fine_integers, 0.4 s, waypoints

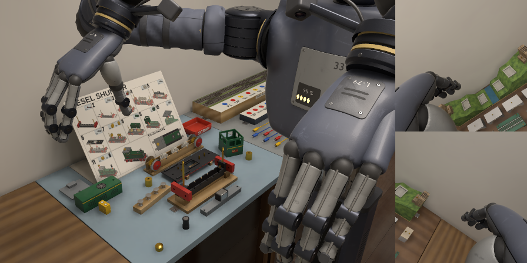R 480 -194 503, 0 0 -100, 100 0 0, 96, tips 15 -12 123, 21 106 124, 4 106 125, -13 107 122, -28 104 102. L 475 169 533, 0 0 -100, -100 0 0, 96, tips 15 12 123, 21 -106 124, 4 -106 125, -13 -107 122, -28 -104 102. Base. Camera 755 288 774, -63 -61 -48, -69 72 0
47976,-19376,50289,22206,22187,12,9600,1493,-1205,12306,2112,10564,12424,394,10632,12533,-1255,10668,12163,-2816,10435,10223,47502,16869,53273,-22215,22209,-49,9600,1508,1200,12309,2107,-10566,12423,399,-10620,12530,-1252,-10689,12155,-2812,-10438,10221,0,0,0

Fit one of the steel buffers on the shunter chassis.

48329,-19581,50129,22231,22205,-7,9600,1492,-1200,12307,2112,10562,12425,393,10631,12533,-1256,10666,12164,-2816,10434,10224,47858,16664,53122,-22222,22217,4,9600,1508,1200,12309,2107,-10566,12423,399,-10620,12530,-1252,-10689,12155,-2812,-10438,10221,37,-1,-1161
